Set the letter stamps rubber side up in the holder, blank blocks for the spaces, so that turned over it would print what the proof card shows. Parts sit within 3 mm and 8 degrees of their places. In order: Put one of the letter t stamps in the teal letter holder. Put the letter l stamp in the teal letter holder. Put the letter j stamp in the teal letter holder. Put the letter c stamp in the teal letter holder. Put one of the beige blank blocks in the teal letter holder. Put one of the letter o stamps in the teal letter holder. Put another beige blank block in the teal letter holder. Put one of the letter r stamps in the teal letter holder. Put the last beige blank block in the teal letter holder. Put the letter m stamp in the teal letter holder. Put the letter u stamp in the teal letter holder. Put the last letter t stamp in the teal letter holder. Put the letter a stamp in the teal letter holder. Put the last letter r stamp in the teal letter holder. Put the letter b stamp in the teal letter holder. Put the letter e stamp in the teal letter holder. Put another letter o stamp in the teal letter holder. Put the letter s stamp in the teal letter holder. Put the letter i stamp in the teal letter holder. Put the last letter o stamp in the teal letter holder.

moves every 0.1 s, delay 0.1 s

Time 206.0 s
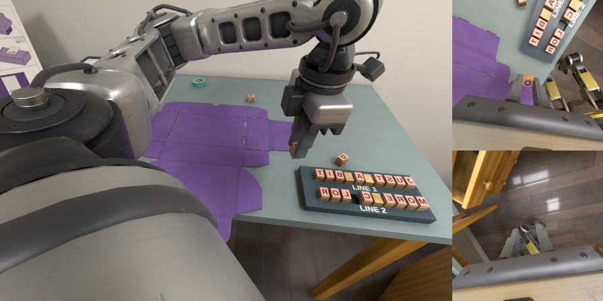C545 R601571190500600500489500401034e575530125 L539571316499600500504500400021e479534351 E554546

L559525477500511499500e559509485
L550526480500509499500
L539523484500507499500
L524516490
L512510496499502499500
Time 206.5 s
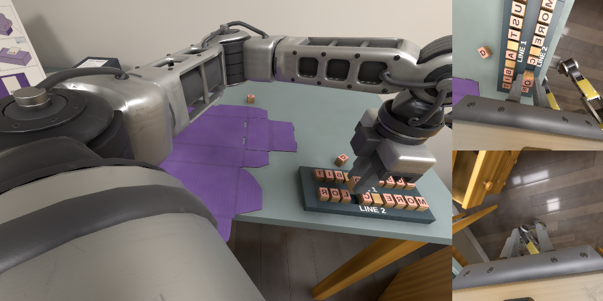C545 R601572190500600500489500401034e575530124 L562583307499600501489501401021e502539344 E554546

L505504499
L501501500
hold
hold
L500502500500501500500
L500504500
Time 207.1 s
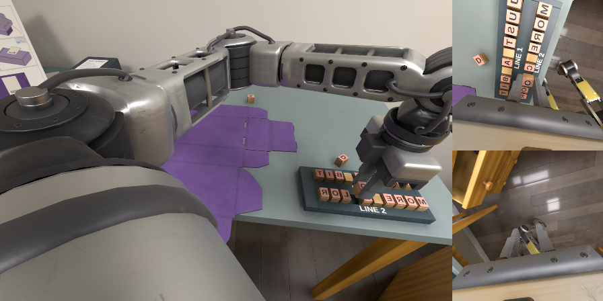C545 R601572190500600500489500401034e575530124 L563584307500600500488500401021e502540343 E554546

L499505500
L499505500
L500506500
L501506500
L500506500
